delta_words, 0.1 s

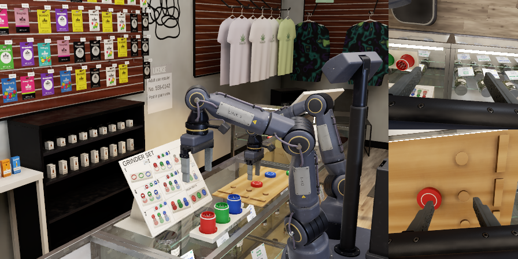R 270 669 1910, 0 100 0, -55 0 -84, 68. L 8 424 1240, 0 100 0, -55 0 -83, 110. Base. Camera 748, 0 23 97, 100 0 0

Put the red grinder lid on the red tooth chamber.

R right 18 down 25 away 44 tipaway 0 L right 0 B500500500
